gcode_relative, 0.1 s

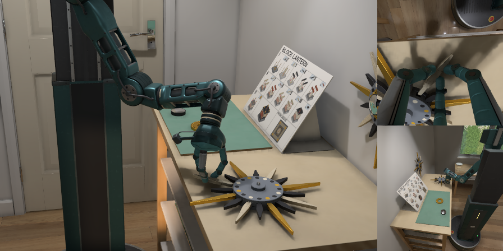R 384 323 30, 2 1 -100, -83 56 -2, 18, tips 0 -18 153, 14 8 152, -14 8 152. Base. Camera 1669 -31 742, -90 21 -39, 21 98 2

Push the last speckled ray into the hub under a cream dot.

G91 G1 X1.3 Y2.0 Z0.0 A0.0 B0.0 C0.0 S2.3
